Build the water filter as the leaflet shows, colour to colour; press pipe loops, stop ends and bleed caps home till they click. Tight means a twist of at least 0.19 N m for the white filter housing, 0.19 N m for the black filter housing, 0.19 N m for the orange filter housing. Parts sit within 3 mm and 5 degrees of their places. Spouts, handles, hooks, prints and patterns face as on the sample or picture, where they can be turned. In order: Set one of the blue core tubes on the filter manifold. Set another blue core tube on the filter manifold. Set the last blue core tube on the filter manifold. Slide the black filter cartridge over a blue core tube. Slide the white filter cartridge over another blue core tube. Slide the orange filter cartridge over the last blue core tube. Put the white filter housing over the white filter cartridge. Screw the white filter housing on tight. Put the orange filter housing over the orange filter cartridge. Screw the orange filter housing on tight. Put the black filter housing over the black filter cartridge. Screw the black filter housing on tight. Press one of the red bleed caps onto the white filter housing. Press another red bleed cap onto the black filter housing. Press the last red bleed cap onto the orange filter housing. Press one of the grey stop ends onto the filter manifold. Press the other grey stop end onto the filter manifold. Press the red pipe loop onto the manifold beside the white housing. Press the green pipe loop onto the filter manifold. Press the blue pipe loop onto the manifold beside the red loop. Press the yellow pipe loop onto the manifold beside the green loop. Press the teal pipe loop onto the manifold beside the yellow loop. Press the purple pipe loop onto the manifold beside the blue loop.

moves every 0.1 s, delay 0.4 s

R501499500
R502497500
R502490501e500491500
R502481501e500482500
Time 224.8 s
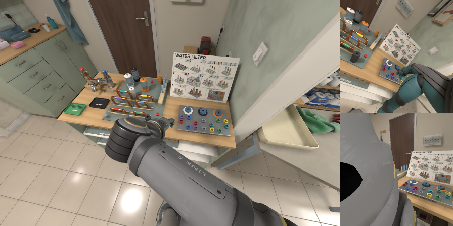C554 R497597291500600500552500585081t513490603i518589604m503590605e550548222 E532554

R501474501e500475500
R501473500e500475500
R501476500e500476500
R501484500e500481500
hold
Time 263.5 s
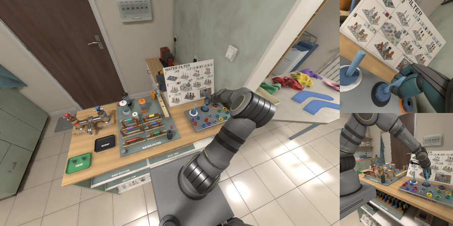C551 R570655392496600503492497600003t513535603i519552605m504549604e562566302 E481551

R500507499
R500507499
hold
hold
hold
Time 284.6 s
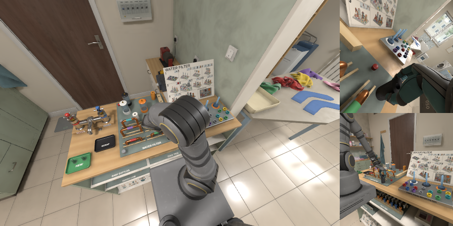C551 R503659333500600500594500534029t512517604i518558606m503560605e511553282 E481551

Rt501511498
R500497501
R502492501500499500500
R503483502500496500500
R510474508500491500500t501511498i500492498
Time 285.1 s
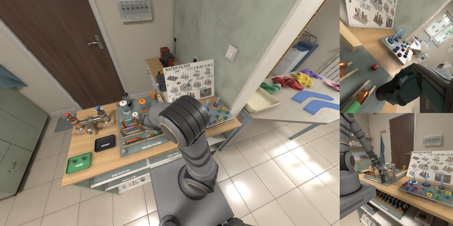C551 R503659334500600500594500534028t513517605i518558605m503558605e511553282 E481551

R520468517500485500500t501512498
R530467525500481500500
R536470531500479500500i499491498
R538474533500479500500
R539478535500479500500
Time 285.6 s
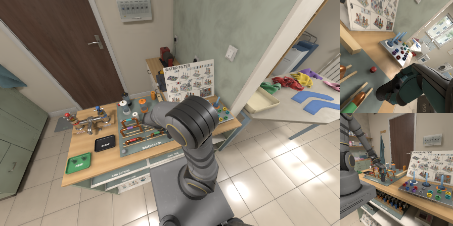C551 R505652335500600500591500540028t513517604i518558605m503558605e520550279 E481551

R540480535500479500500
R541481536501478499500
R541483536501478499500
R541485536500479500500e508501502
R540486535500479500500e502500507
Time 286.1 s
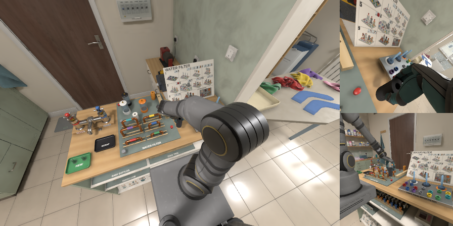C551 R519641348499600499576501565028t513517605i518558606m503558605e533548273 E481551

R538487534500480500500e495500512
R536489531501481500500e483500518
R533490529501483500500e475502523
R531491527501485499500e475503527
R529491527501485499500e482506531
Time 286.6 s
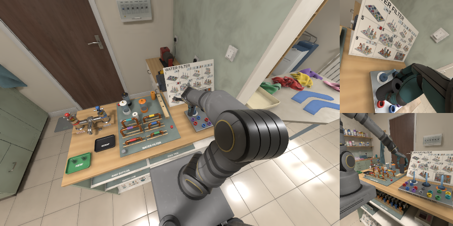C551 R537633364499600499549502587028t513517605i518558606m503558605e538548273 E481551

R534493530501483499500
R537494534501480500500
R538496535501480501500
R534498531501482501500
R526502523501485501500
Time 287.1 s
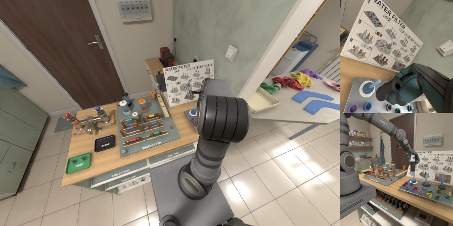C551 R553628377500600499525501597028t513517605i518558606m503558605e529550283 E481551

R518505516501489500500
R510505508
hold
hold
R499499500t500512498
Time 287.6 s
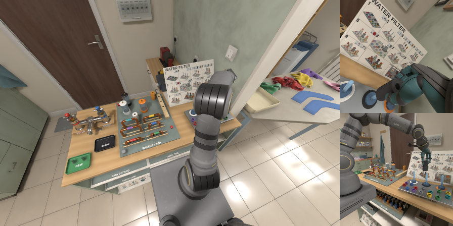C551 R568627391500600499497501600028t513517605i518558606m503558605e532557302 E481551

hold
hold
R499499501
hold
hold
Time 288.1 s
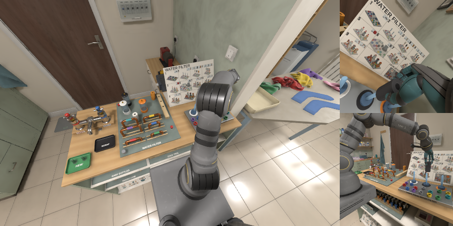C551 R571629394500600500492500600028t513517605i518558606m503558605e534559305 E481551

hold
R499504499500500501500
R499507498499500501500
R499509499
R500509500
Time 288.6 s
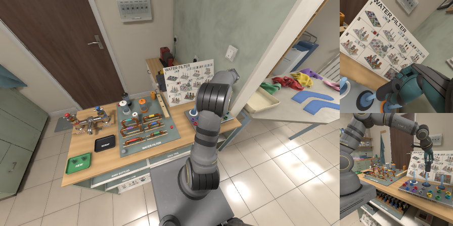C551 R570628394500600500492500600028t512517605i518557606m503558605e534559305 E481551

R500510500
R500511500
R500513500
R500515500
R500519500
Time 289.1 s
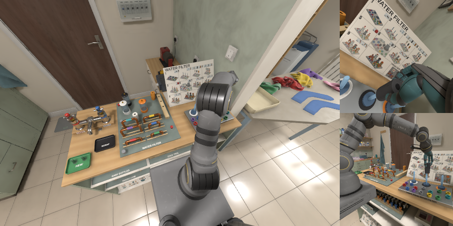C551 R570632393499600499492501600028t512517605i518557606m503558605e534559306 E481551

R500523500
R500526500
R500526501
R500524500
R500521500
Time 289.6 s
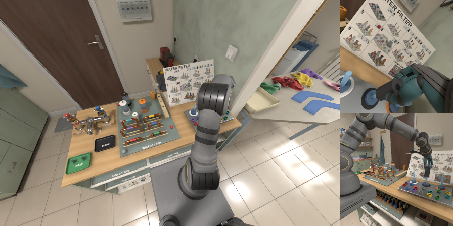C551 R570640393499600499492501600028t512517605i518557606m503558605e535561308 E481551

R500515500
R500510500
R500506500
R500504500
hold
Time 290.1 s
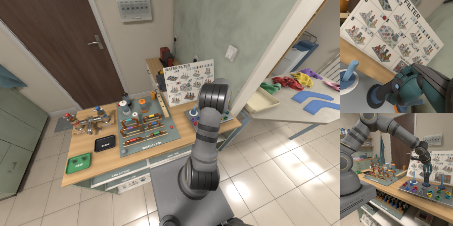C551 R570650393499600499492501600028t512517605i518557606m503558605e537564311 E481551

Rt502513498
hold
hold
R500500501t501506499i500496499m500499500
R500499501t499500500i500499500m500499500
R500498501t500499500i500501500m500501500
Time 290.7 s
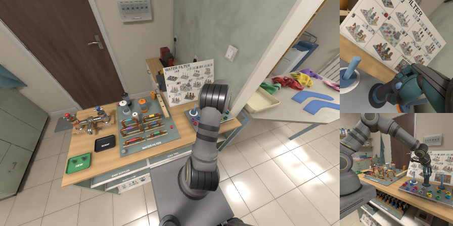C551 R570652393499600499492501600028t512517605i518557606m503558605e538565312 E481551

R500496500t500499500i500502500m500502500
R500486500t500498500i500502500m500503500
R498475500t500497500i500503500m500503500
R487468498500502500500t500493500i500510500m500508500
R473470495500505500500i500510500m500509500
R457479492500508500500
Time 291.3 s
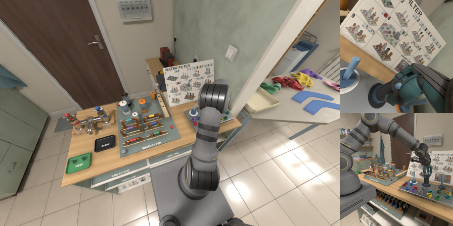C551 R570652393499600499492501600032t512515605i518559606m503560605e538564312 E481551

R447489491500509500500
R441496490500510500500
R440499490500510500500
R440500489500510500500
R440501490500510500500e463499482
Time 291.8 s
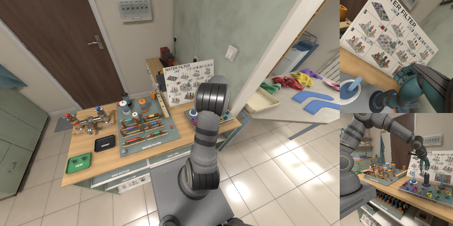C551 R559640391499600500499500600048t512508605i518570606m503570605e530557302 E481551

R439502490499510501500e456504483
R439503490499510500500t500501500
R439503490500510500500
R439503489500511500500
R439503489500511500500
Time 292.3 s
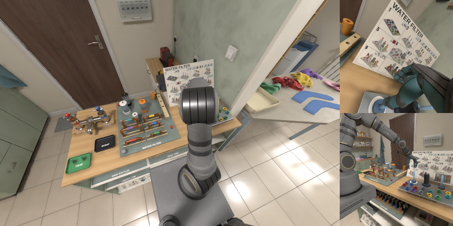C551 R535639386499600500513500599049t512508605i518570606m503570605e519554294 E481551

R439503489500510500500
R440504490500510500500
R440505490500510500500
R441506490500511500500
R441506490500510500500
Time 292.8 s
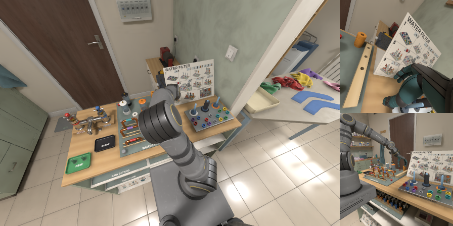C551 R505641381500600500531500595049t512509605i518570606m503570605e491563282 E481551

R441507490500510501500
R441507490500510501500e478534495
R442508490500510500500
R443509490500510500500
R447510491499509500500
